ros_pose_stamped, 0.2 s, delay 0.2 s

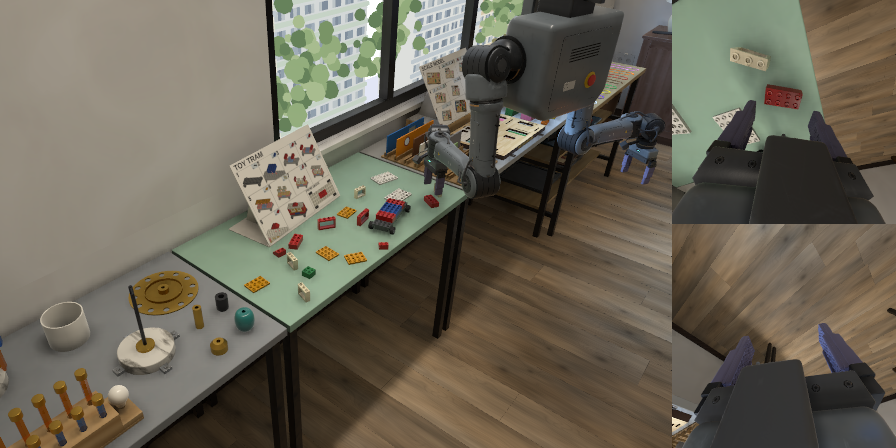R -55 -603 77, 0 0 -100, -97 26 0, 94. L 320 108 77, 0 0 -100, -96 27 0, 77. Base. Camera -960 1433 1080, 69 -48 -54, -57 -82 0
right_pose: {position: {x: -0.0554, y: -0.6033, z: 0.0772}, orientation: {x: -0.608, y: 0.794, z: -0.001, w: 0.001}}
right_gripper: {position: 0.0940}
left_pose: {position: {x: 0.3203, y: 0.1084, z: 0.0768}, orientation: {x: 0.602, y: -0.798, z: 0.000, w: 0.000}}
left_gripper: {position: 0.0768}
base: {forward: 0.0000, left: 0.0000, turn_left: 0.000}

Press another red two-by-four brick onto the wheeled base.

right_pose: {position: {x: -0.0554, y: -0.6034, z: 0.0773}, orientation: {x: -0.608, y: 0.794, z: -0.001, w: 0.001}}
left_pose: {position: {x: 0.3215, y: 0.1071, z: 0.0458}, orientation: {x: 0.603, y: -0.798, z: 0.000, w: 0.000}}
base: {forward: 0.0001, left: 0.0000, turn_left: 0.000}
